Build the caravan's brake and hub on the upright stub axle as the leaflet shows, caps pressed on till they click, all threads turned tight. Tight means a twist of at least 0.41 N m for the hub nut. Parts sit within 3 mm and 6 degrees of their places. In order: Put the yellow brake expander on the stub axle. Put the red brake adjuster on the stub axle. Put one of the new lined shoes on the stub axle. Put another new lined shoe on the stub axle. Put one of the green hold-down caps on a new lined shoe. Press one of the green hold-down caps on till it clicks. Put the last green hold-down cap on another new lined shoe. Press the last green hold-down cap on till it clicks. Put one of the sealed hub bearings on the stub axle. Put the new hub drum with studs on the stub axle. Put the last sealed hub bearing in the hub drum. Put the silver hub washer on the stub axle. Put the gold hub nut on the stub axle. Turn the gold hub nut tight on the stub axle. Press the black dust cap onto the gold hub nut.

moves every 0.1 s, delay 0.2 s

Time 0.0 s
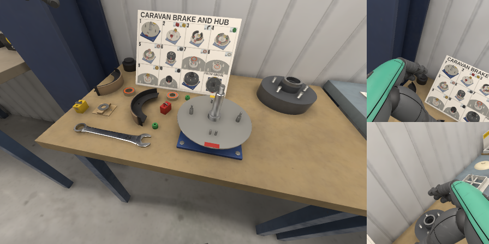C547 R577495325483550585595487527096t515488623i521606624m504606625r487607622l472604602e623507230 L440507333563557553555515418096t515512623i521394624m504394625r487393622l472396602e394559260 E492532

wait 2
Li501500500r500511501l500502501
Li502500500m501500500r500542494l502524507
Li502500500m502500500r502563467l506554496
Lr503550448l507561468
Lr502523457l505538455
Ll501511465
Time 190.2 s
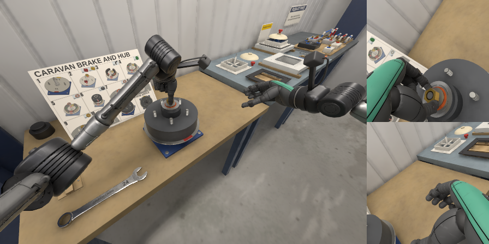C544 R552567355424558531538501593075t515502625i521591625m504592626r488592622l472593608e623550245 L485575361497600502515502401009t516469624i516435625m507455563r490457556l478458551e431568291 E500536

Lt500496499i500505499
Lt500501500i500499500
Li501499500
Lt501502500i501498500
Lt500502500i500498500
Lt500507500i500495500m500500502r500501501l500501501
Lt499509500i499493500m500501506r500500503
Li499495500r500501504l501502505
Lm500500506r500503504l501501504
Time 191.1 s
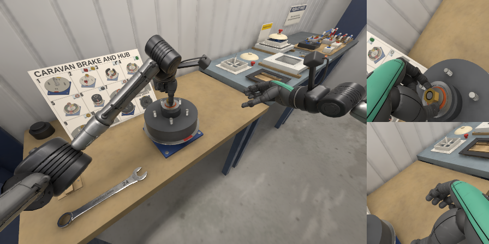C544 R552567355424557531538501593075t515502625i521591625m504592626r488592622l472593608e623550245 L485575361497600502515502401019t516476624i516428626m507456565r490458557l478459552e431568291 E500536

Lt500502500m500500506r500503504
Lr500502504l500500502
L500500499r500500502
L501502494r500500502l500500502
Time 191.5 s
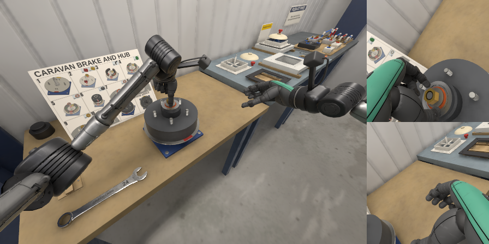C544 R552567355424557531538501593075t515502625i521591625m504592626r488592622l472593608e623550245 L485575361497600502515502401024t515480624i515426626m507456572r490461562l478460555e431568291 E500536

L504503489m500500501r500500502
L510502489l501500502
L515501490r500499501e504497502
L513501486i501505499r500499501e498494502
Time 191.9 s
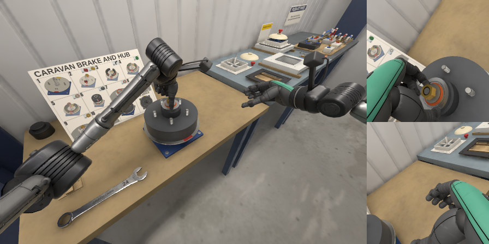C544 R552567355424558531538501593075t515502625i521591625m504592626r488592622l472593608e623550245 L487576358497600502515502401027t515481624i514421626m507457574r490461565l478461558e431570290 E500536

L506500482i501507499l500500501e493498500
L495500482i501508499
L486500487i500506499
L481499496
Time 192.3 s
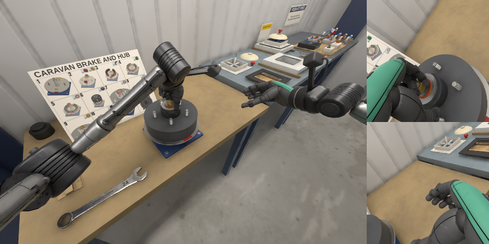C544 R552567355424557531538501593075t515502625i521591625m504592626r488592622l472593608e623550245 L490576352497600502514502401025t515481624i516425625m507457574r490460566l479461559e430569290 E500536

L481500505i499500500
L486500513i498496501
L493500518i498493502
L504501518i498489502
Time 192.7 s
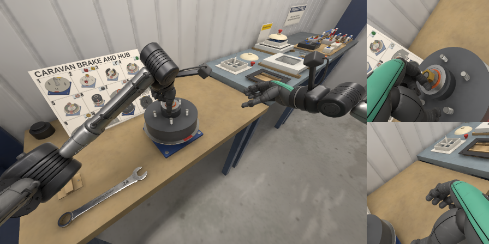C544 R552566356424557531538500593075t515502625i521591625m504592626r488592622l472593608e623550246 L484576351497600502514502401020t515481624i516435624m507457574r490460566l478461559e425570289 E500536

L514501516i499485502
L523501508i499486501
L525501498
L516500487i502501500
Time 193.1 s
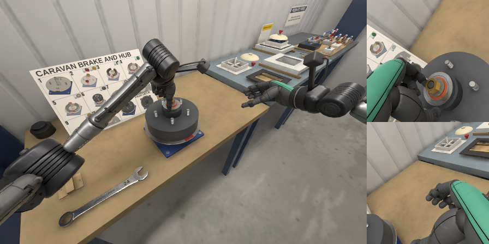C544 R552566355424558531538500593075t515502625i521591625m504592626r488592622l472593608e624550245 L486576357497600501515502401027t515481624i513421626m507456574r490460566l478461559e428568290 E500536

L505499482i501504500
L494500483i501506500
L486500488i500506500
L481499497i499504500
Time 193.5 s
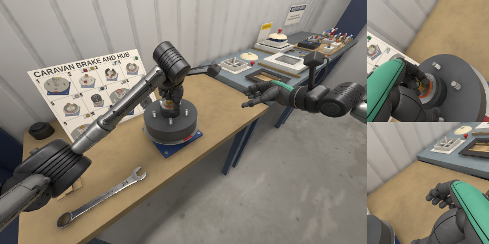C544 R552567355424557531538500593075t515502625i521591625m504592626r488592622l472593608e623550245 L490576352497600502514502401027t515481624i515421626m507456574r490460566l478461559e430569290 E500536

L480499505
L485500513
L493501519i498494500
L504501519i499490501
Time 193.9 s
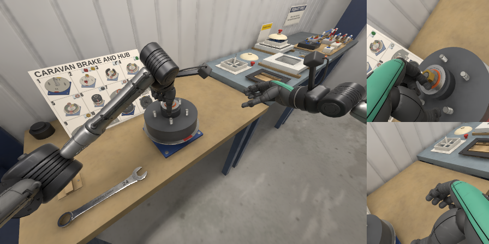C544 R552566356424557531538500593075t515502625i521591625m504592626r488592622l472593608e623550246 L484576351497600502514502401021t515481624i516433625m507456574r490460566l478461559e425571288 E500536

L514501516i499487501
L522501507i500488501e513494506
L524500497
L516499488i502502500
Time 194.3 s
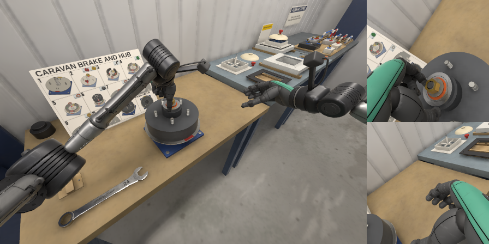C544 R552567355424558531538500593075t515502625i521591625m504592626r488592622l472593608e624550245 L486576357497600501515502401027t515481624i513421625m507456574r490460566l478461559e428569289 E500536

L506499483i501505500
L494500483i500505500
L486501487i500506500
L481500496i499504500
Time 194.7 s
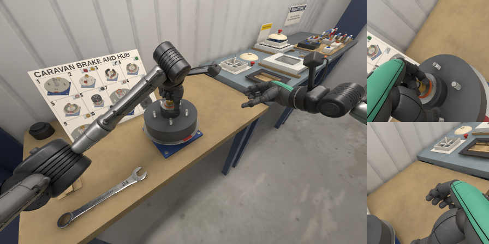C544 R552567356424557531538501593075t515502625i521591625m504592626r488592622l472593608e623550245 L490576352497600502514502401027t515481624i516421625m507456574r490460566l478461559e430569290 E500536

L480499505
L485499514i498497500
L493500519i498494500
L504501519i499491501
